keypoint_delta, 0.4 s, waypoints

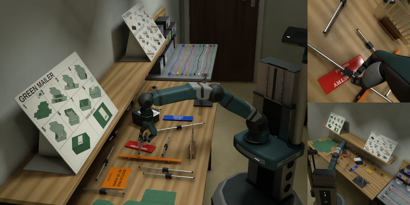R -124 962 1482, -62 78 8, 77 62 -12, 0, tips 15 37 124, 16 55 126, 6 44 69. Base. Camera 1025, -3 45 89, 100 7 0

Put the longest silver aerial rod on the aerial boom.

R507498495500498507499498506t501509497i501492497m500500495 B500500500
